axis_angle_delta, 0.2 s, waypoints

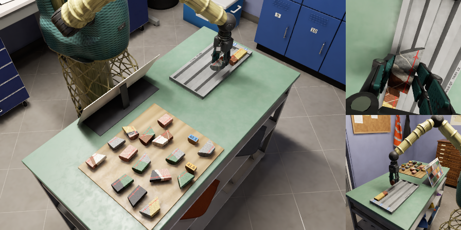R 735 118 106, -1 -1 -100, -99 15 1, 47. Base. Camera 1223 -1081 1210, -35 54 -77, 84 54 0

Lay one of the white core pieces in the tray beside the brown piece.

position: 0.8 4.5 -1.1; rotation: 0.49 -0.81 0.33 0.5; gripper: 3.9
base: 0.0 0.0 0.0
